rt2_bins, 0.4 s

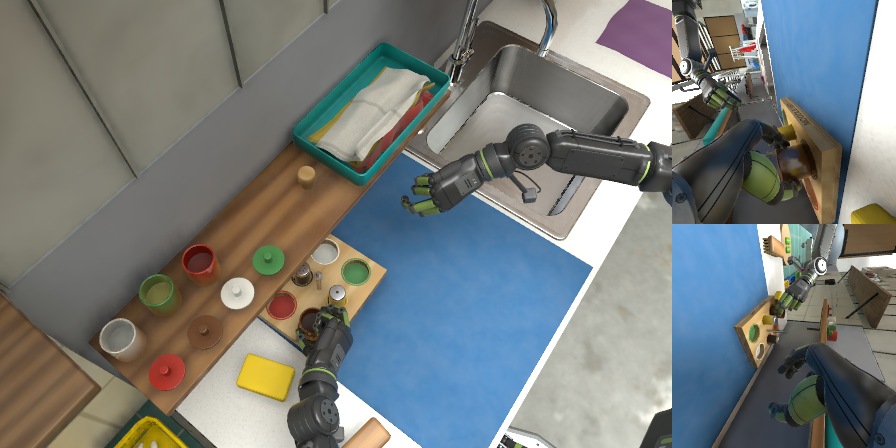R 632 -243 175, 75 3 -66, -4 100 0, 43, tips 15 18 125, 24 75 125, 6 76 125, -10 40 66, -21 39 60. L 648 64 67, 81 -24 -53, 27 96 -3, 45, tips 16 -16 124, 24 -76 126, 6 -77 125, -10 -43 56, -22 -41 51. Base. Camera 427 283 1038, 29 -38 -88, -79 -61 0

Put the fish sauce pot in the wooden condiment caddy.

0 128 128 128 128 128 128 141 128 128 128 128 128 128 128 128 128 128 128 128 128 128 128 128 127 127 128 128 128 174 128 128 128 128 128 128 128 128 128 128 128 128 128 128 128 128 128 128
